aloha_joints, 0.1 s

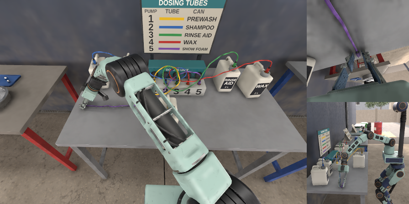R joints -39 65 0 63 47 36 98, 540 564 805, 4 59 -81, -100 7 0, 30. Torso joints 317. Base. Camera -2 137 1450, 66 2 -75, 3 -100 0
[-0.675, 1.126, 0.004, 1.095, 0.814, 0.627, 1.709, 0.22, 0.317, 0.000, 0.000, 0.000]

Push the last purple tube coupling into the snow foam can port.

[-0.674, 1.128, 0.004, 1.094, 0.814, 0.627, 1.708, 0.00, 0.317, 0.000, 0.000, 0.000]
